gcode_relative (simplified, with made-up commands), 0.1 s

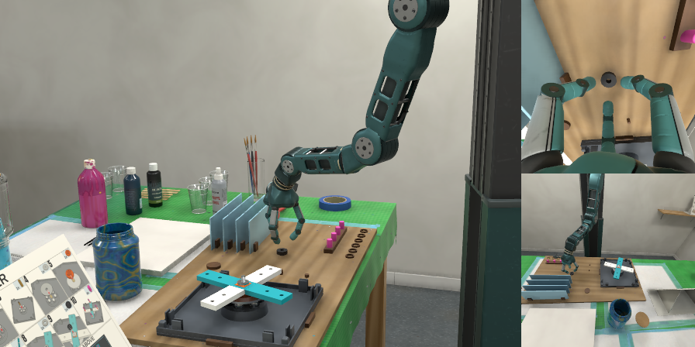R 401 -287 73, 0 0 -100, -61 79 -1, 44, tips 0 -30 152, 27 15 153, -26 15 153. Base. Camera 333 1608 753, 6 -97 -25, -100 -6 -3

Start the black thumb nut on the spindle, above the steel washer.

G91 G1 X-0.3 Y0.3 Z-10.5 A0.1 B0.2 C0.0 S44.0
